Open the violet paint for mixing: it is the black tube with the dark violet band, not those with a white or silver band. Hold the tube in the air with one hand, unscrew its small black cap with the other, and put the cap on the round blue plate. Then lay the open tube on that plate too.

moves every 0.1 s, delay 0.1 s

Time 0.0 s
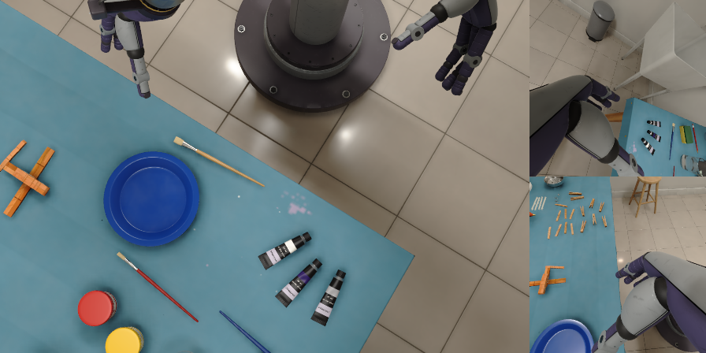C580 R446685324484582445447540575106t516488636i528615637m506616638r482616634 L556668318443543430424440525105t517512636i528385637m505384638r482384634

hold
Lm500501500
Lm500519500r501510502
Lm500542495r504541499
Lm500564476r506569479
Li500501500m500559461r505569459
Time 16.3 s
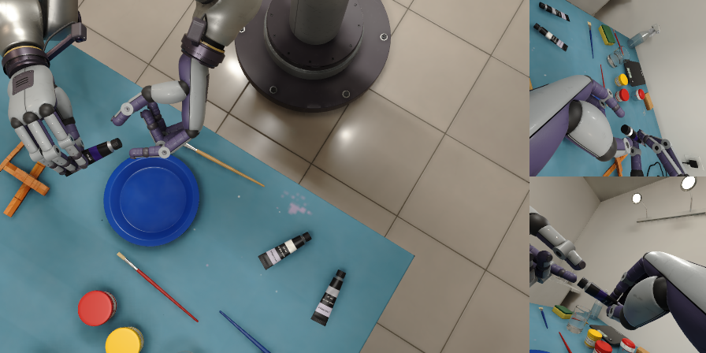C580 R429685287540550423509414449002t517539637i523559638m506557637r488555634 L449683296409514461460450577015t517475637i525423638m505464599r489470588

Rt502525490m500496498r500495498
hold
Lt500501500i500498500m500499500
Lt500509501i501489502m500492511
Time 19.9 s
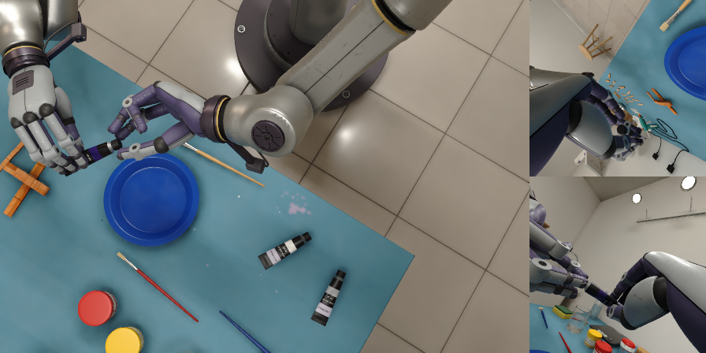C580 R429685287540550423509414449002t517539637i523559638m506557637r488554633 L446684294411516457526440424027t517470637i524426638m506427638r489470588

L498499499453509476500
L499499499464506482500
L499500500483502491500
hold
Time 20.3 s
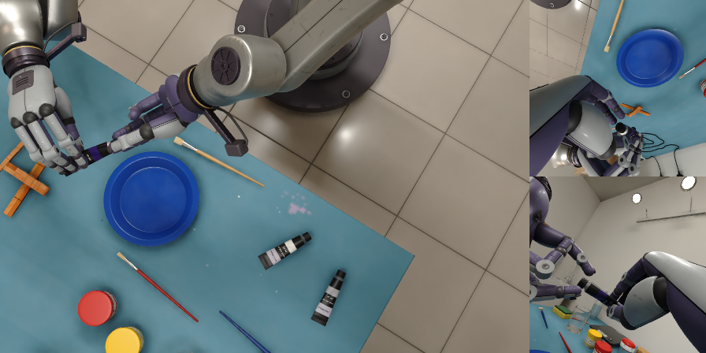C580 R429685287540550423509414449002t517539637i523559638m506557637r488554634 L445683293411517457500407463027t517470637i524426638m506427638r489470588

L501501501500500500500
hold
hold
hold
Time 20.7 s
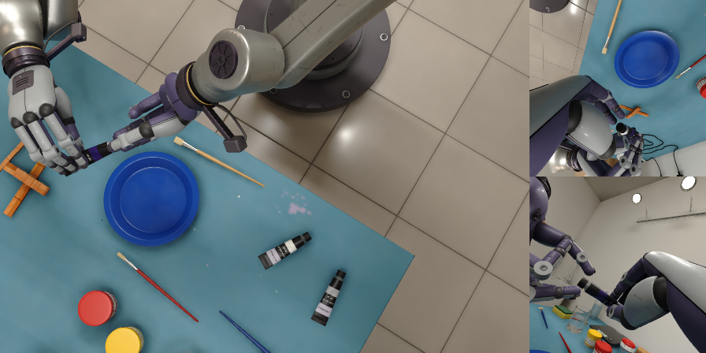C580 R429685287540550423509414449002t517539637i523559638m506557637r488554634 L446684294411517457500407463027t517470637i524426638m506427638r489470588

L496501499t500496500i500505500m500504500
L493502499
Lt500496500m500505500
L499501500t500496500i500505500m500505500
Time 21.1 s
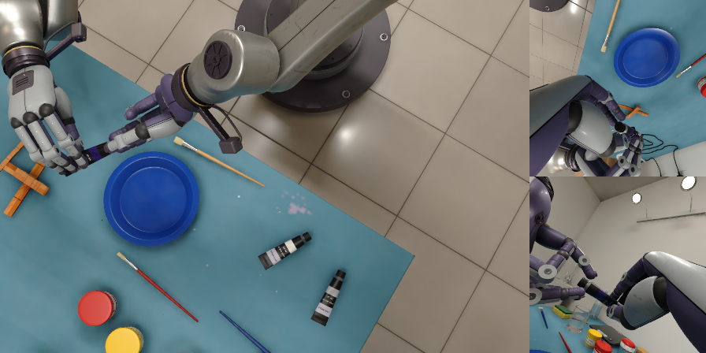C580 R429685287540550423509414449002t517539637i523559638m506557637r488554634 L444684293411517457500407463019t517467637i524431638m505431638r489470588

Lm500505500
Lt500497500i500505500m500505500
Lt500496500i500505500m500505500
Lt500499500i500505500m500505500
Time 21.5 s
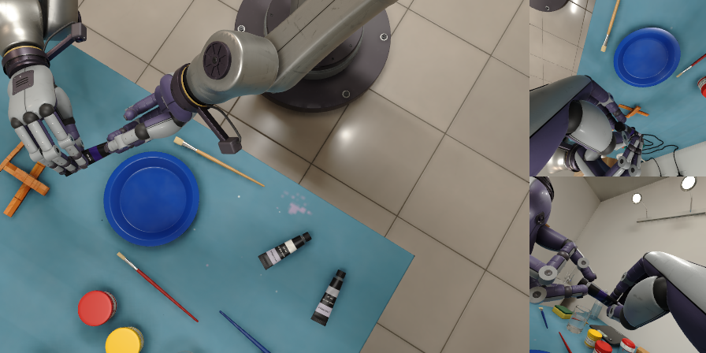C580 R429685287540550423509414449002t517539637i523559638m505557637r488554634 L444684293411517457500407463011t517464637i524436638m505437638r489470588

Lt500501500i500499500m500505500
Lt500494498i500503499m500501499r500500499
Lt501485495i499506497m500504497r500501496
Lt501482494i499509497m500505496r500502495
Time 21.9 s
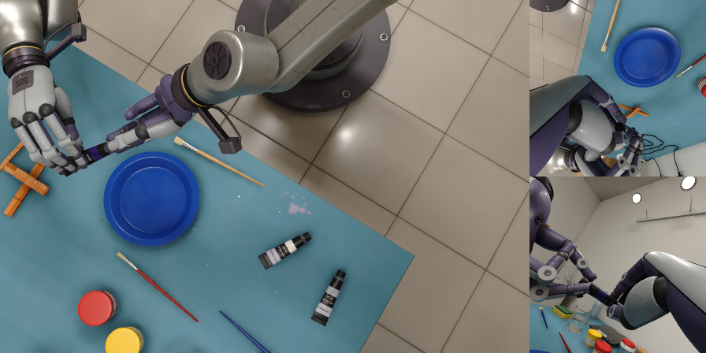C580 R429685287540550423509414449002t517539636i523559638m505557637r488555634 L444684293411517457500407463008t517463636i523437638m505439638r489470587

Lt501485495r500501495
Lt501486496m500506497r500501495
Lt501490497i500506498m500504498r500501497
Lt500496499i500502499m500501499r500500501
Lt500501500i500499500m500499500r500500503
Lt500501500i500499500m500499500
